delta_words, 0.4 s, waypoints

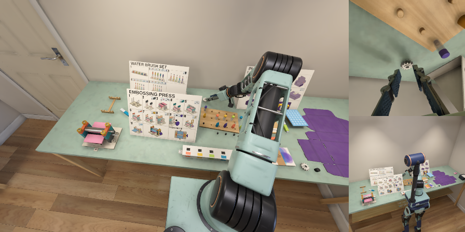R 271 693 689, -39 77 50, -78 1 -62, 36. Base. Head 6 53. Camera 754, 0 80 60, 100 0 0

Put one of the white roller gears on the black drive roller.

R left 23 down 32 away 27 open 22 B500500500
